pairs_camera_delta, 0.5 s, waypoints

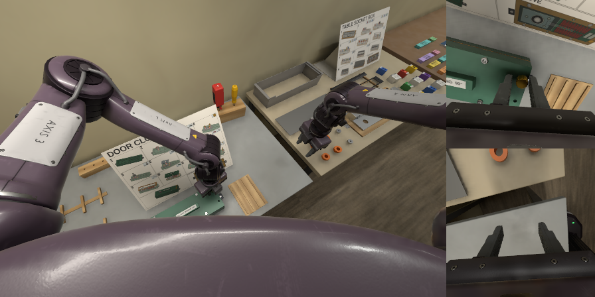R 339 -3 746, 0 50 87, 37 81 -46, 58. L -42 163 705, 0 50 87, 77 -56 32, 28. Base. Head 0 60. Camera 769, 0 -49 -87

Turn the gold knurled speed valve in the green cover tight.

R: position x=+0 y=+0 z=+0 | L: position x=+1 y=+0 z=+0 rotation rx=+0.1 ry=-16.1 rz=-28.8 | base forward=+0 left=+0 turn_left=+0.0 | head pan=+0.0 tilt=-0.1
